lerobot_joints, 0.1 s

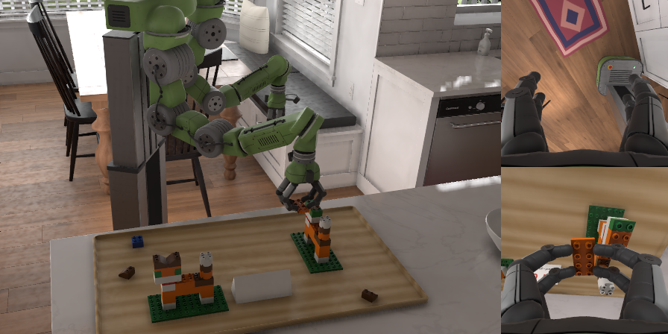R joints 18 -3 70 51 106 163 55, 506 -341 152, 0 -1 -100, 84 54 -1, 26, tips 19 -23 129, 18 20 129, -18 20 130, -18 -22 130. L joints 40 -37 68 83 63 -151 113, 317 397 72, 0 0 -100, 0 -100 0, 126, tips 18 74 147, 18 -74 147, -18 -74 147, -18 74 147. Torso joints 821. Base. Camera 625 -1721 982, -17 87 -46, 98 20 3
{"right_j1.pos": 18.3, "right_j2.pos": -2.8, "right_j3.pos": 70.0, "right_j4.pos": 50.9, "right_j5.pos": 105.5, "right_j6.pos": 163.5, "right_j7.pos": 55.2, "right_grip.pos": 21, "right_thumb_x.pos": 18.7, "right_thumb_y.pos": -22.6, "right_thumb_z.pos": 129.4, "right_index_x.pos": 18.4, "right_index_y.pos": 19.5, "right_index_z.pos": 129.2, "right_middle_x.pos": -18.4, "right_middle_y.pos": 19.8, "right_middle_z.pos": 129.6, "right_ring_x.pos": -18.4, "right_ring_y.pos": -21.7, "right_ring_z.pos": 130.2, "left_j1.pos": 40.3, "left_j2.pos": -37.4, "left_j3.pos": 68.1, "left_j4.pos": 83.4, "left_j5.pos": 63.0, "left_j6.pos": -151.5, "left_j7.pos": 112.7, "left_grip.pos": 100, "left_thumb_x.pos": 18.4, "left_thumb_y.pos": 74.0, "left_thumb_z.pos": 146.6, "left_index_x.pos": 18.4, "left_index_y.pos": -74.1, "left_index_z.pos": 146.5, "left_middle_x.pos": -18.4, "left_middle_y.pos": -74.1, "left_middle_z.pos": 146.5, "left_ring_x.pos": -18.4, "left_ring_y.pos": 74.1, "left_ring_z.pos": 146.5, "t1.pos": 821.1, "forward.pos": 0.0, "left.pos": 0.0, "turn_left.pos": 0.0}

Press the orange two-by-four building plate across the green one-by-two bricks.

{"right_j1.pos": 13.9, "right_j2.pos": 2.6, "right_j3.pos": 66.7, "right_j4.pos": 48.9, "right_j5.pos": 104.3, "right_j6.pos": 165.3, "right_j7.pos": 63.6, "right_grip.pos": 9, "right_thumb_x.pos": 18.7, "right_thumb_y.pos": -21.4, "right_thumb_z.pos": 128.5, "right_index_x.pos": 18.4, "right_index_y.pos": 14.4, "right_index_z.pos": 127.1, "right_middle_x.pos": -18.4, "right_middle_y.pos": 13.6, "right_middle_z.pos": 126.8, "right_ring_x.pos": -18.4, "right_ring_y.pos": -13.7, "right_ring_z.pos": 126.9, "left_j1.pos": 40.3, "left_j2.pos": -37.5, "left_j3.pos": 68.1, "left_j4.pos": 83.5, "left_j5.pos": 63.0, "left_j6.pos": -151.5, "left_j7.pos": 112.7, "left_grip.pos": 100, "left_thumb_x.pos": 18.4, "left_thumb_y.pos": 74.0, "left_thumb_z.pos": 146.6, "left_index_x.pos": 18.4, "left_index_y.pos": -74.1, "left_index_z.pos": 146.5, "left_middle_x.pos": -18.4, "left_middle_y.pos": -74.1, "left_middle_z.pos": 146.5, "left_ring_x.pos": -18.4, "left_ring_y.pos": 74.1, "left_ring_z.pos": 146.5, "t1.pos": 821.0, "forward.pos": 0.0, "left.pos": 0.0, "turn_left.pos": 0.0}
